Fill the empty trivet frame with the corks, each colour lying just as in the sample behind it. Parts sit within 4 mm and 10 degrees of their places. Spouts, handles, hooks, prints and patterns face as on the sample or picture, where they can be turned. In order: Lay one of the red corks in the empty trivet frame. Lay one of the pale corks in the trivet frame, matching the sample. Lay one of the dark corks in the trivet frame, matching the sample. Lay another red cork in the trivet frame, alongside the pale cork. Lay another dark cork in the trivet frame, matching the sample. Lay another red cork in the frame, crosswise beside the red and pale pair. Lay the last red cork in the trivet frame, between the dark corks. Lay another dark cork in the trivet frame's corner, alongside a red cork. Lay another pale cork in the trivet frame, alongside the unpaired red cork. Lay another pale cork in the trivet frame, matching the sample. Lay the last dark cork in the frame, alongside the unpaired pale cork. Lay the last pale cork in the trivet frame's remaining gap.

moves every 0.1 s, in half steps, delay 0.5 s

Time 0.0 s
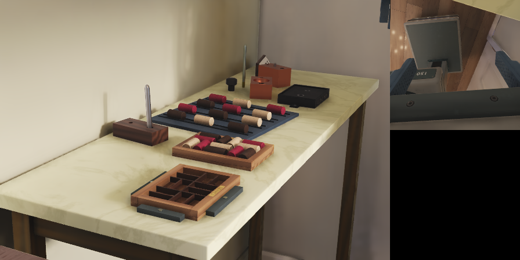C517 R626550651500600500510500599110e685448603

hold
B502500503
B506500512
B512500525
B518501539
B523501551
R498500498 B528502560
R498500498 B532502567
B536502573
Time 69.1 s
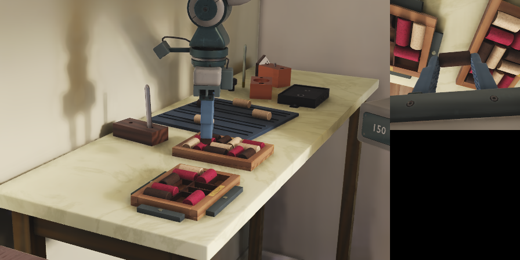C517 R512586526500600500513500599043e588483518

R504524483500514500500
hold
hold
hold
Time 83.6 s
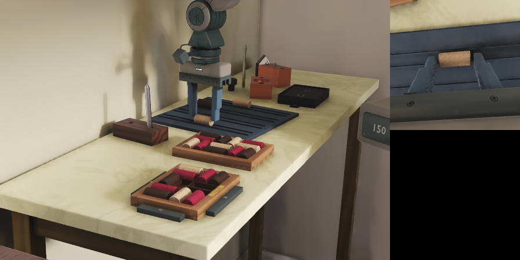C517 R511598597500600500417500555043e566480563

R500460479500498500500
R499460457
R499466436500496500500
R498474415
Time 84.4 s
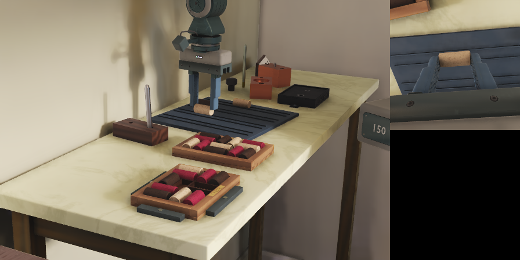C517 R510588590500600500416500554043e572475558

R497498389
R498500391500496500500
R498500391
R498500391499496499500
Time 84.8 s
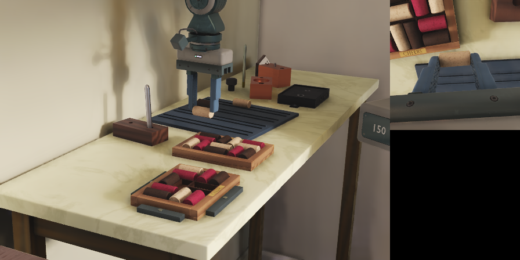C517 R510586568500600500415500552043e577473548

R497500389
R495502391500496500500
R495502391499496501500e511524450
R498504391499496501500
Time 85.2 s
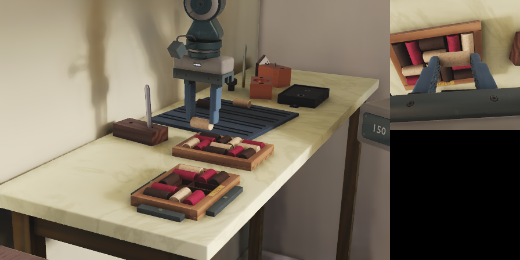C517 R509586546500600500413500550043e580475537

R498508391500496500500
R496514398500496500500
R497520411
R499526431499498501500
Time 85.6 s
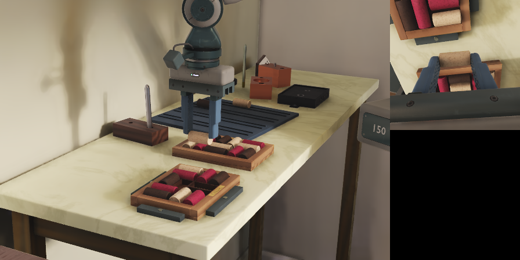C517 R508586523500600500412500548043e582480528

R499532452499496501500
R498528472
hold
R499502499500500500500
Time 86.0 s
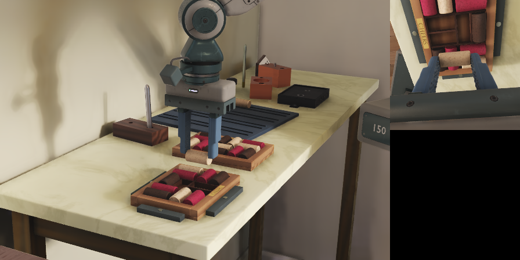C517 R507588502500600500411500545043e582487519

hold
hold
R500506500
R500512500
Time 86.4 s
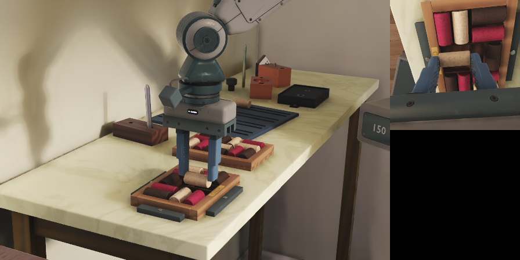C517 R507594495500600500410500544043e581492516

R500516500
R500516500
R501514501
R500514500
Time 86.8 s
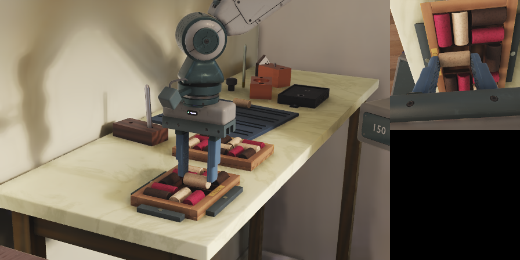C517 R507594495500600500410500544043e581492516

R500510500
R500504500500500500510
R500500500500500500505
R500498500
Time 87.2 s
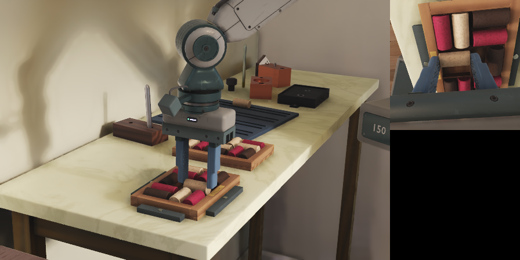C517 R507597495500600500410500544043e580493515

R500486500
R500472503
R501460516
R501458531500502500500e512472513
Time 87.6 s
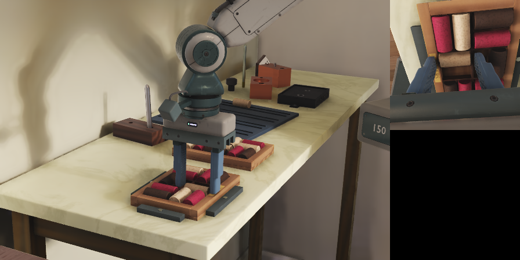C517 R507598495500600500410500544048e580494515

R502462555500504500503e512466522
R502470574e507462531
R503476595500504500500e502460541
R502484606e499462544
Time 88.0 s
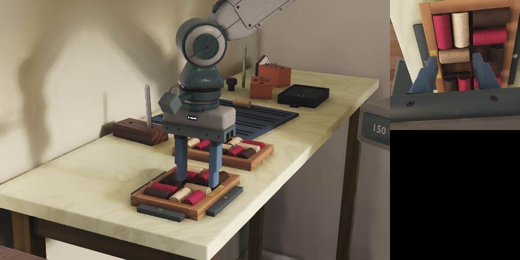C517 R507592497500600500410500544048e581491516

R505492612500504500500
R505496612500504500500
R505498612501504499500
R503498611501504499500
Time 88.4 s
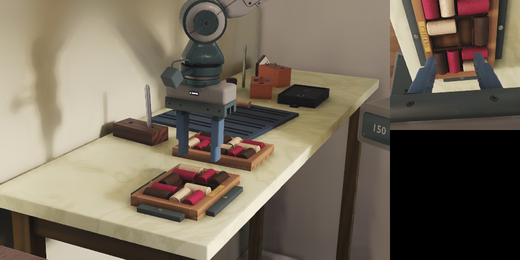C517 R508587510500600500411500546051e583483522

R502500612
R502500612500504500500
R505500612500504500500e487490545
R503500611500504500500e487494542
